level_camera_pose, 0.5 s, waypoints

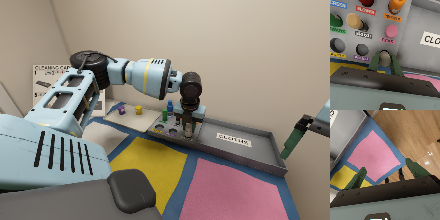R 284 204 131, 0 100 0, 57 0 -82, 110. L 103 339 432, 9 98 19, 90 0 -44, 29. Base. Head 55 30. Camera 408, 0 50 87, 100 0 0
R571551283500600500557500418110 L526585358509598519590500456029 B500500500 E500500

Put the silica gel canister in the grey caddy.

L526585358510598519590500456025
